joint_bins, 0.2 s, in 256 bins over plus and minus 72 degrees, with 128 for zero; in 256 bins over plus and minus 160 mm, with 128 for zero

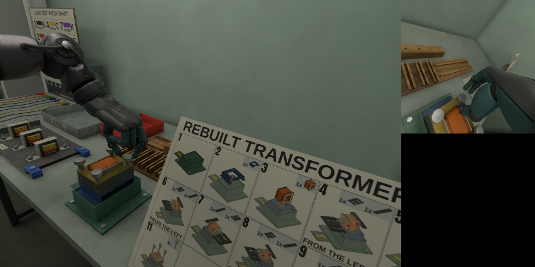R joints 5 89 146 -32 -70 61, 738 -149 148, -1 0 -100, 49 -87 -1, 30, tips 15 25 122, 24 70 123, 6 70 123, -9 31 78, -19 32 70. Torso joints 709. Base. Camera 463 -506 402, 79 45 -42, 53 -84 8

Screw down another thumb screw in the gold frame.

131 127 116 139 141 103 81 128 128 128 128 128 128 128 128 128 128 128 128 128 128 128 128 128 128 128
